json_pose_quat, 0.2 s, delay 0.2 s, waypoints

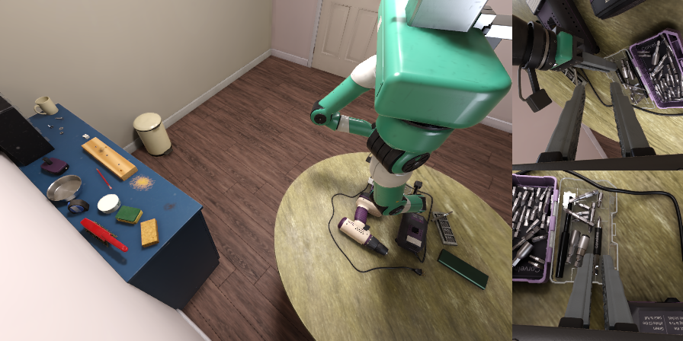R 288 129 32, 18 59 -79, 96 -28 0, 10. L 199 142 165, 59 -24 -77, -57 56 -60, 30. Base. Camera -174 -642 1017, -21 59 -78, 95 32 -2
{"right": {"position": [0.288, 0.129, 0.032], "rotation": [0.195, -0.755, -0.568, -0.263], "gripper": 0.010}, "left": {"position": [0.199, 0.142, 0.165], "rotation": [0.229, -0.400, 0.853, -0.245], "gripper": 0.030}, "base": [0.000, 0.000, 0.000]}

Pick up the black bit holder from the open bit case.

{"right": {"position": [0.287, 0.129, 0.020], "rotation": [0.195, -0.757, -0.568, -0.259], "gripper": 0.011}, "left": {"position": [0.200, 0.142, 0.165], "rotation": [0.231, -0.398, 0.854, -0.241]}, "base": [0.000, 0.000, 0.001]}
